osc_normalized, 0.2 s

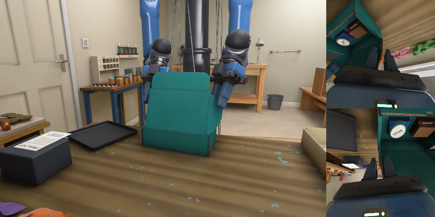R 495 -89 143, 62 -1 -78, -8 99 -8, 24. L 527 130 146, 54 -24 -81, 67 70 25, 24. Base. Camera 1119 135 288, -93 -27 -26, -27 96 -2

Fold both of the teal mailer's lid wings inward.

[-0.002, 0.002, 0.000, 0.000, 0.000, 0.000, 1.00, 0.001, 0.004, -0.001, 0.000, 0.000, 0.000, 1.00, 0.000, 0.000, 0.000]
